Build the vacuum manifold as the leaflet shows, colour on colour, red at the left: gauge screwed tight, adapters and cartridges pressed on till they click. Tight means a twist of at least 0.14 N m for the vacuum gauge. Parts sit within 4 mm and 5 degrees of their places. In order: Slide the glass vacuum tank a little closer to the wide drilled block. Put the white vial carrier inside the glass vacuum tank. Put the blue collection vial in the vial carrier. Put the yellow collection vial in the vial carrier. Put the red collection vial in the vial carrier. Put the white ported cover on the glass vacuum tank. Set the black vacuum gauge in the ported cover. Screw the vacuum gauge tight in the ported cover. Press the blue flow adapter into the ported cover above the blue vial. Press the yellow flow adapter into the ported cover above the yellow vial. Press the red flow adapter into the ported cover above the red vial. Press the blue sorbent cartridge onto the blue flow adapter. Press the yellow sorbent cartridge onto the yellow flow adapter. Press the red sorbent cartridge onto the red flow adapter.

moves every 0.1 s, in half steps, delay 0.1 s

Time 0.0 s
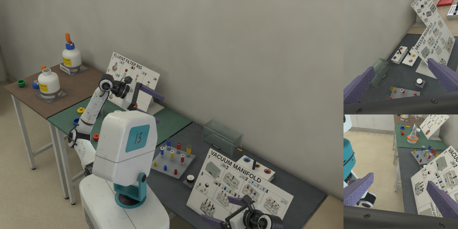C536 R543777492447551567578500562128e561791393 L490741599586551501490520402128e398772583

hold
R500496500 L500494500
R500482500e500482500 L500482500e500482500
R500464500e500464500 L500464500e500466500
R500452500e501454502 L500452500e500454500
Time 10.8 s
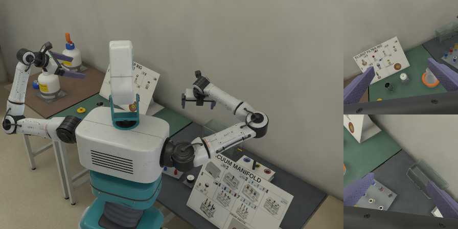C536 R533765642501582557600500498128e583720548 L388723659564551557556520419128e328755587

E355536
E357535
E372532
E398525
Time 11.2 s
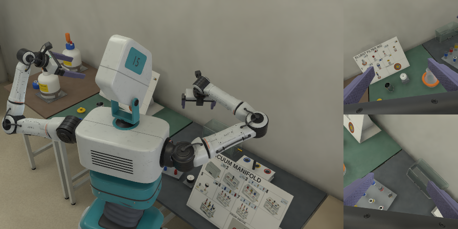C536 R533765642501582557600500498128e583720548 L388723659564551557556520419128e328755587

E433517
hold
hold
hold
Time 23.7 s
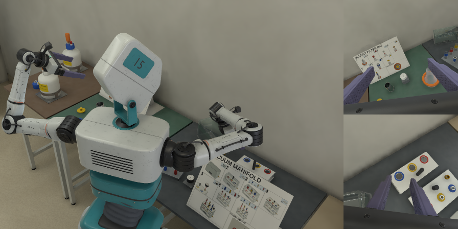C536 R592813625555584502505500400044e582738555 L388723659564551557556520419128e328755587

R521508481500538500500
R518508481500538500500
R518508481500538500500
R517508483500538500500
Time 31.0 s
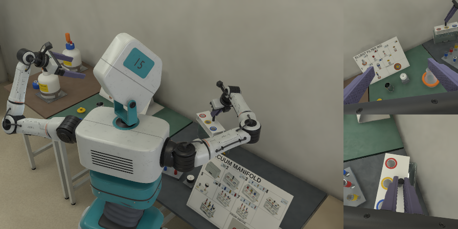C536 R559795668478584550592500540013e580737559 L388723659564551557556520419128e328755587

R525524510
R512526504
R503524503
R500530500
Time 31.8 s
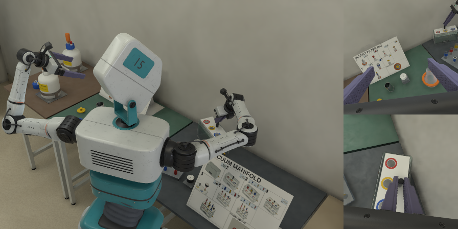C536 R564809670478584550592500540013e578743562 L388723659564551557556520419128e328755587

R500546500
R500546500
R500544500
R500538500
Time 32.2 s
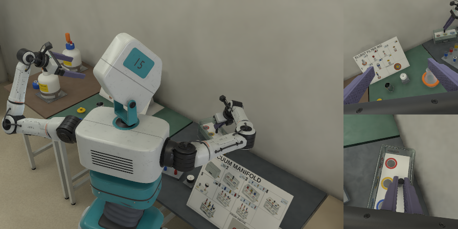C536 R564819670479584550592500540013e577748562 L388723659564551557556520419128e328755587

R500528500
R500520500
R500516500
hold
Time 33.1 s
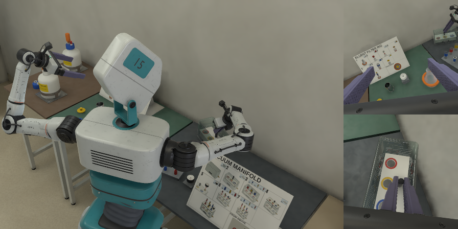C536 R564826670479584551592499540013e576752563 L388723659564551557556520419128e328755587

R500502500500500500500e500494503
hold
hold
hold
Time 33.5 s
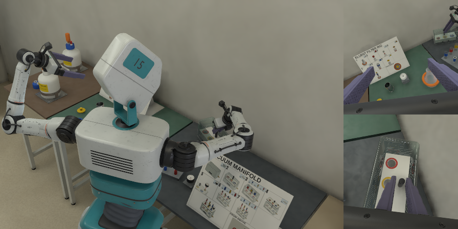C536 R564826670478584550592500540020e575751564 L388724659564551557556520419128e328755587

R501496498
R502476494
R504454488
R507440482
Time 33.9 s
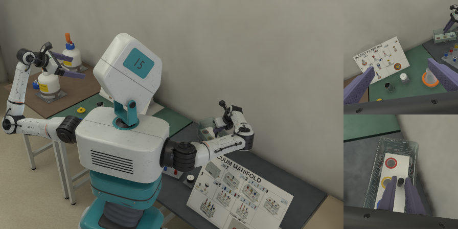C536 R564824670478584550592500540020e576750563 L388724659564551557556520419128e328755587

R502438478500500500528
R475452477499502502500
R443474475497504500500
R419496473497506500500
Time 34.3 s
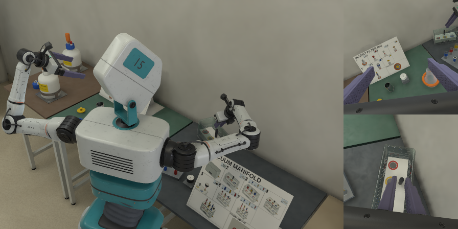C536 R563812666479584551592500539020e581744557 L388723659564551557556520419128e328755587

R406508473498506499500
R402512472498506499500
R401512473499506502500
R401512473499508502500e489494520
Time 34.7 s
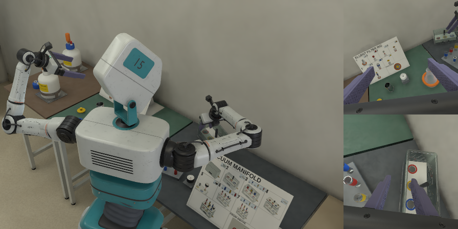C536 R544812660482584551594499535048e581741556 L388723659564551557556520419128e328755587

R402514472497508500500e482490532
R402514472497506500500
R402514472497506500500
R403514473497506500500
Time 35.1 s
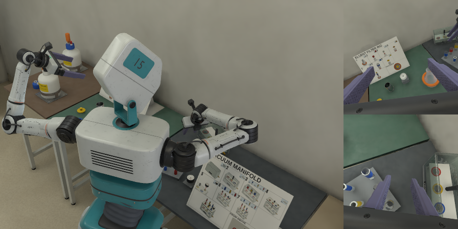C536 R522815654485585551595499530048e578740562 L388724659564551557556520419128e328755587

R409512475499506502500
R427510479499506502500
R447508486
R471504492
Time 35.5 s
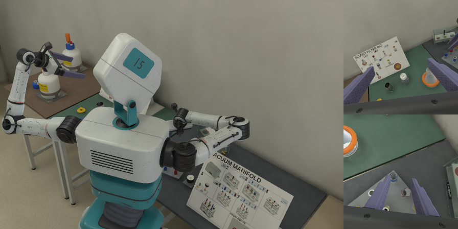C536 R503818648487585550597500526048e571743571 L388724659564551557556520419128e328755587

R491500498500502500500
R500500500
hold
R500504500
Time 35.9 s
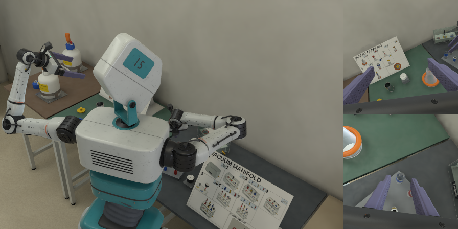C536 R499818647488586550597500524048e569744573 L388723659564551557556520419128e328755587

R498516509
R496532520498498499500e487510513
R495540525e482516516
R494538523e484516513
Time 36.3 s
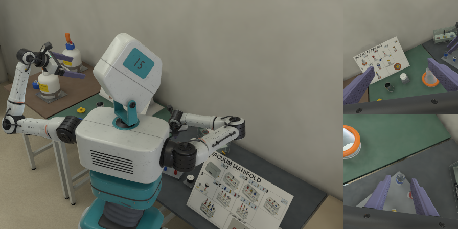C536 R499822649487586550597500525048e568745574 L388723659564551557556520419128e328755587

R495532519
R496524515
R498514506
hold
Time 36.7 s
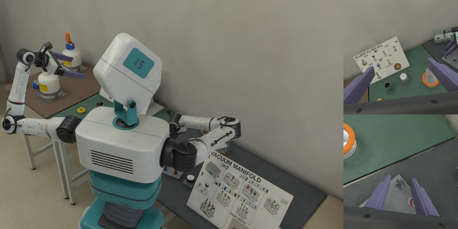C536 R498829654488586549597500525048e564749577 L388723659564551557556520419128e328755587

R500500500
R500500500500500500471
hold
hold
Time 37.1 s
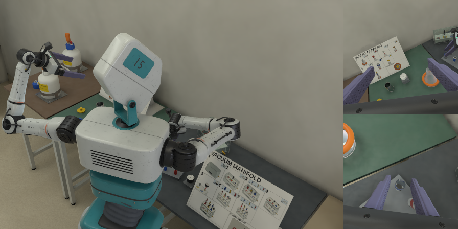C536 R498829654488586549597500525047e564749577 L388723659564551557556520419128e328755587

hold
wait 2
R500496500500500500494
R500480500
R503462503500502500500
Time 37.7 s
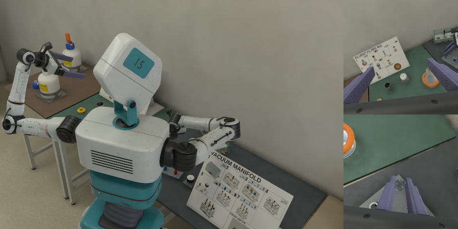C536 R498829654487586549597500525023e564749577 L388724659564551557556520419128e328755587

R516452505500508500500
R531450510499518502500
R547456515500528500500
R558462521500534500500e504478498
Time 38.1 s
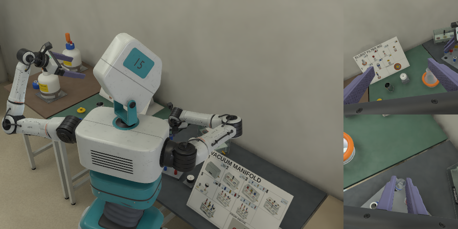C536 R501820655490586550598500519023e566745576 L388723659564551557556520419128e328755587

R564466523500538500500e504478498
R565466522500538500500e504478498
R565464519501538498500
R565464519501538498500
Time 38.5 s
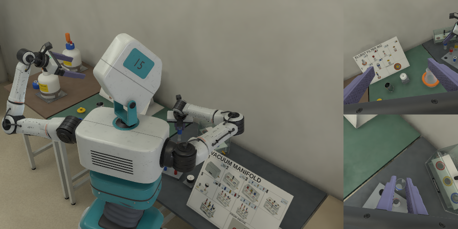C536 R514812660504586551600501492023e567740576 L388724659564551557556520419128e328755587

R563464520501538498500
R563466520500538500500
R562466519500538500500
R563466518498538499500
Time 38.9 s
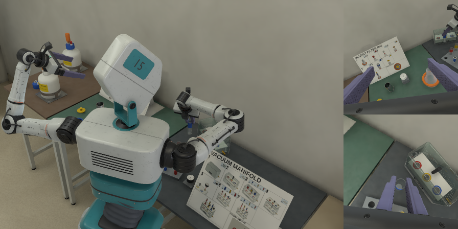C536 R528804664518586548593500464023e566737576 L388723659564551557556520419128e328755587

R563466515500538497500
R562468509501538498500
R561474498501536498500
R561480488500536500500
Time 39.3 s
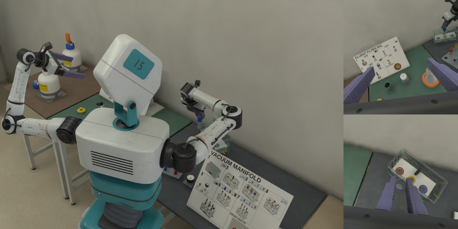C536 R542797667532586540579500439023e564734578 L388724659564551557556520419128e328755587

R559486475500538500500
R557492464500538500500
R555502454501536498500
R552512452498534499500
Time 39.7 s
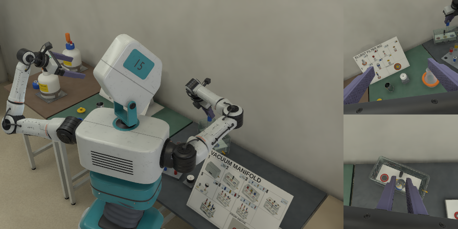C536 R555794662541586530559500419023e565733577 L388724659564551557556520419128e328755587

R540536460498528499500e512506489
R526556475500520500500e508516493
R512566489
R503566497
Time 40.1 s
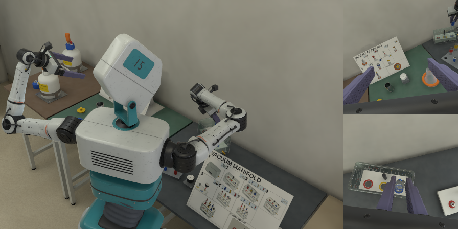C536 R564801654547586521541500409023e568735574 L388723659564551557556520419128e328755587

R500560500
R500550500500500500500
R500530500
hold
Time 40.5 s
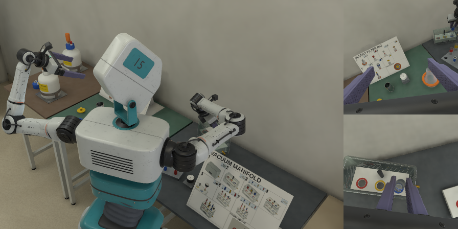C536 R564814653548586520540500408023e568741575 L388724659564551557556520419128e328755587

hold
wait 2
R500500500
R500504500
R500508500
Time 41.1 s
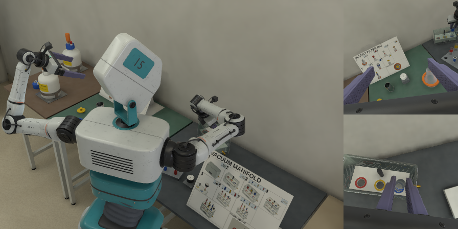C536 R564815653547586521540500408023e568742575 L388723659564551557556520419128e328755587

R500512500
R500512500
R500512500
R500512500
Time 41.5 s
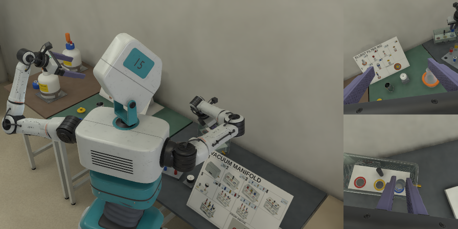C536 R564817653547586521540500408023e567743575 L388723659564551557556520419128e328755587

R500512500
R500512500
R498510499
R498510499
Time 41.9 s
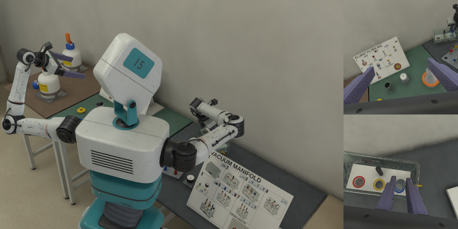C536 R564820653547586521540500408023e567744575 L388723659564551557556520419128e328755587

R500512500
R500512500
R500512500
R500512500
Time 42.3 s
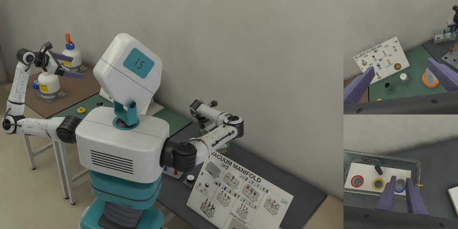C536 R564822653547586520540500408023e567745575 L388723659564551557556520419128e328755587

R500510500
R500510500
R500510500
R500510500
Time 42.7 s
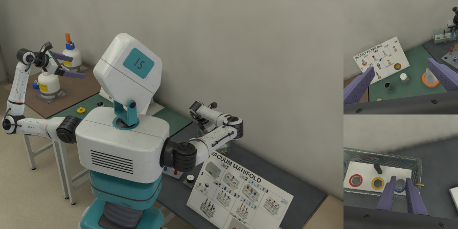C536 R564825653547586521540500408023e566747575 L388723659564551557556520419128e328755587

hold
hold
hold
R500502500500500500515
R500502500500500500507
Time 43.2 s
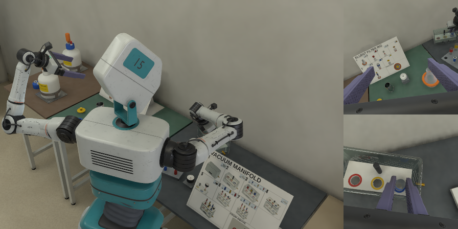C536 R564826653548586521540500408023e566747576 L388723659564551557556520419128e328755587

hold
hold
hold
hold
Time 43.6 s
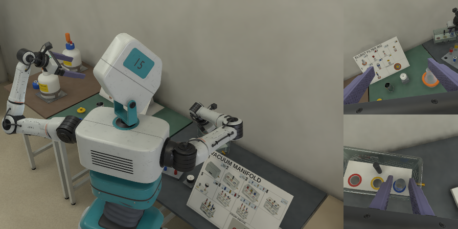C536 R564826653548586521540500408034e566747576 L388724659564551557556520419128e328755587

hold
R496484499
R491460495
R485442493
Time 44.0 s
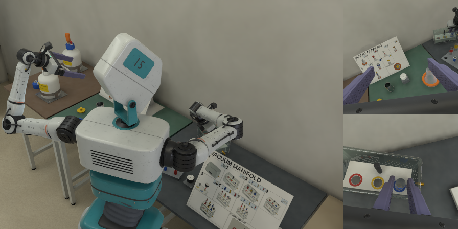C536 R564824653548586521540500408030e566747575 L388724659564551557556520419128e328755587

R481436492500498500518
R470452486500488500500
R458478479498476499500
R452498477498468499500
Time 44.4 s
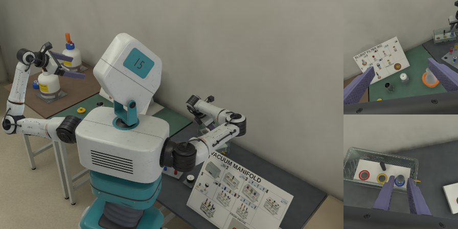C536 R558812650546585524546501411030e569741574 L388724659564551557556520419128e328755587

R449508477499466502500
R448510476499464502500e517492483
R446512474499464502500
R449510474500464500500
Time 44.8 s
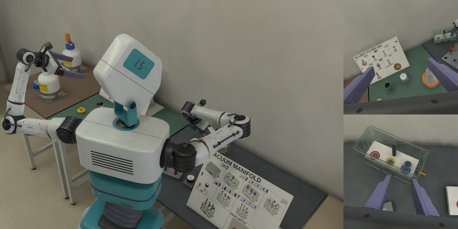C536 R547814645538585535567500426048e572740570 L388724659564551557556520419128e328755587

R449510474500466500500
R449512474499466502500
R446510474499464502500
R447510473500464500500
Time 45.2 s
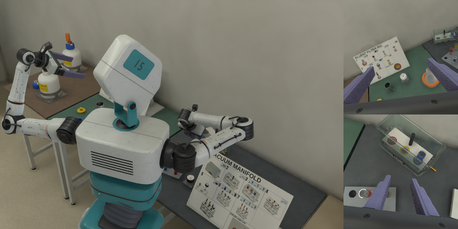C536 R535816639528586544584500447048e575740566 L388723659564551557556520419128e328755587

R449510474500466500500
R456510478499472502500
R467506484499478502500
R482504491500486500500
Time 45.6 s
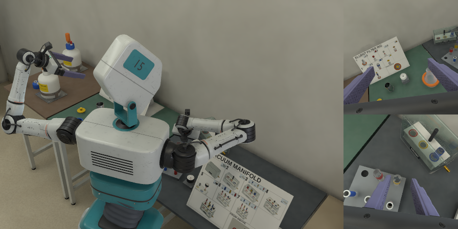C536 R525818634517586549595500468048e577741564 L388723659564551557556520419128e328755587

R493502497
hold
hold
R504516511
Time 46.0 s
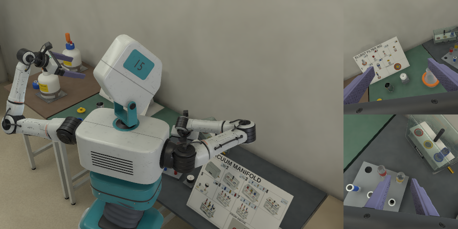C536 R523818633515586550596500472048e577742564 L388724659564551557556520419128e328755587

R507532523497502500500
R507540526
R507538523
R506532518
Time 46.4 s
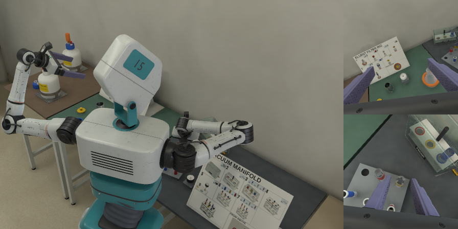C536 R525825638515586548596500471048e575745566 L388724659564551557556520419128e328755587

R504524514
R502514507
R500504503
hold
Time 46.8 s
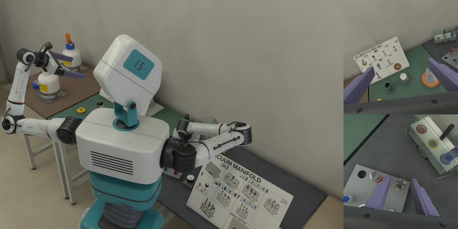C536 R526829640515586548596500471048e574748567 L388723659564551557556520419128e328755587

R500500500500500500471
hold
hold
hold
hold
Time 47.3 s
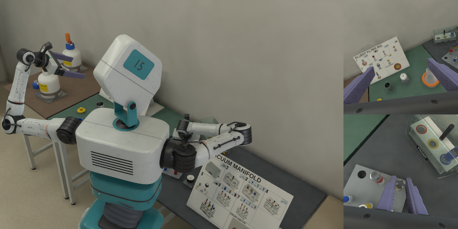C536 R526829640515586548596500471023e574748567 L388723659564551557556520419128e328755587

hold
R500496500500500500494
R500482500
R502464501
R509452508500506500500e502470501
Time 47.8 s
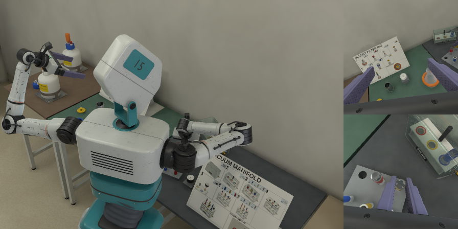C536 R526827640515586548596500471022e574747566 L388723659564551557556520419128e328755587

R517448514500514500500e498468506
R530448527500524500500e494472511
R539450534500532500500
R544450535500536500500
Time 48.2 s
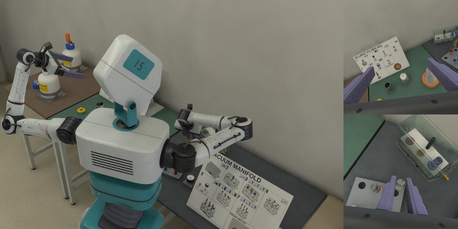C536 R531816644521586546591500459022e574741567 L388724659564551557556520419128e328755587

R545452537501536498500
R545452537501534498500
R545452537501534498500
R544450535501536498500
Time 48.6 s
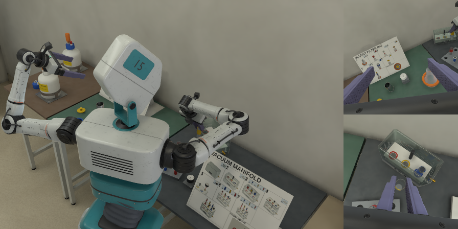C536 R540805652533586539577500436022e571737572 L388723659564551557556520419128e328755587

R544452535501536498500
R547458538501536498500
R548468539500534500500
R548490542500534500500
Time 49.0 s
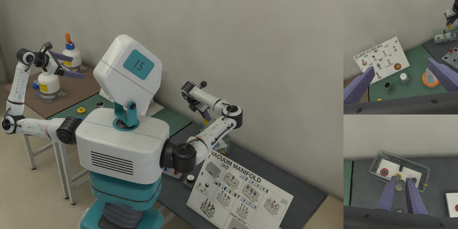C536 R550795660542586529557500418022e564733578 L388723659564551557556520419128e328755587

R545512539501530498500
R531538525503518497500
R514556511503508497500
R505566504
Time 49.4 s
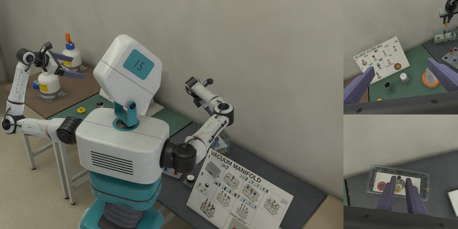C536 R558800667547586520540500409022e556735584 L388724659564551557556520419128e328755587

R502564501
R500556500
R498546499
R498526499
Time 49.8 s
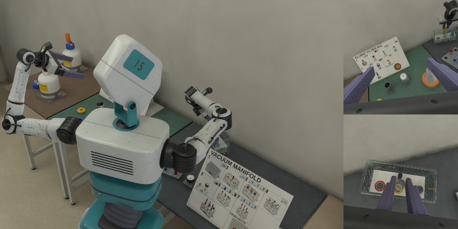C536 R558813667548585520540500408022e555742585 L388723659564551557556520419128e328755587

hold
R499500502
R500500500
R500502500
R500504500
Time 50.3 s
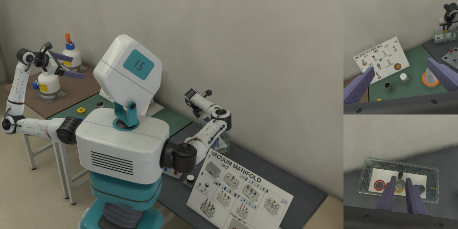C536 R558815667548585521540500408022e555744585 L388723659564551557556520419128e328755587

R500508500
R500512500500500503500
R499512502
R500512500
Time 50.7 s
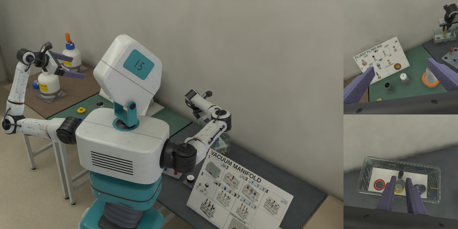C536 R558817667547586521540500408022e555745585 L388724659564551557556520419128e328755587

R499512502
R500510500
R500510500
R500510500
